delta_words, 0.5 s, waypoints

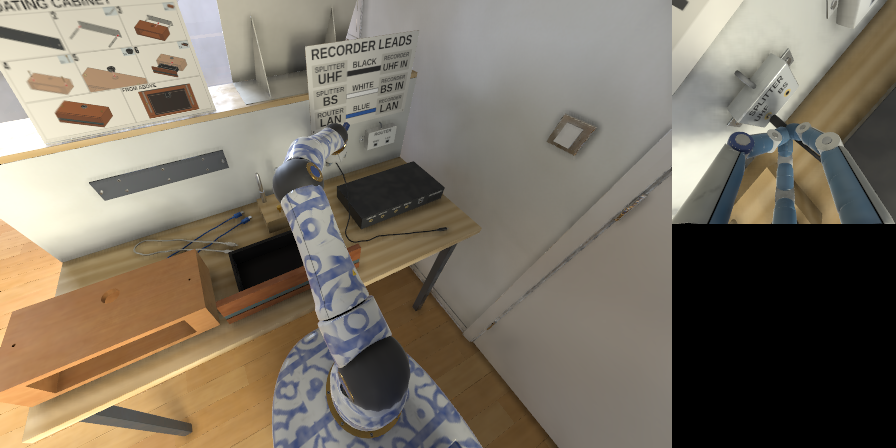R -13 583 863, -4 74 68, 52 59 -61, 0, tips 0 -1 143, 7 6 147, -7 6 147. Base. Camera 1523, 0 75 67, 100 0 0

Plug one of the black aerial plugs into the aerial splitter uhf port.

R left 3 away 14 tipnear 8 tipleft 17 open 42t500522482i464477463m535478465 B500500500
